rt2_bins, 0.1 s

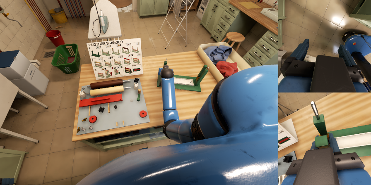R 596 -475 952, 64 -43 -64, -55 -83 0, 29. L 321 669 842, 0 0 -100, 0 -100 0, 94. Base. Head -25 57. Camera 94 -29 1619, 50 -23 -84, -42 -91 0

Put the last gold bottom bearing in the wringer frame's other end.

0 128 128 118 128 128 128 179 128 128 128 128 128 128 0 128 128 128 128 128
